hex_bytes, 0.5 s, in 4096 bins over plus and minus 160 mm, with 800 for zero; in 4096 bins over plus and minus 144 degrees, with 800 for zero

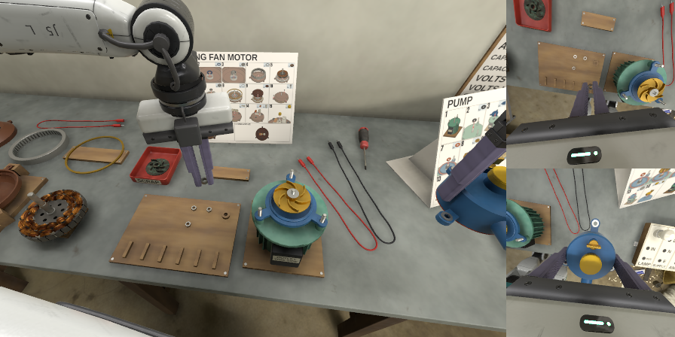R 375 299 213, 0 100 0, 99 0 -12, 108. L -97 343 286, 0 100 0, 98 0 20, 12. Base. Head 15 48. Camera 560, 0 74 67, 100 0 0

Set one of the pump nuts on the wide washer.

8008008008008008003CD61BD5E6EC80380354FFFF800800800800800
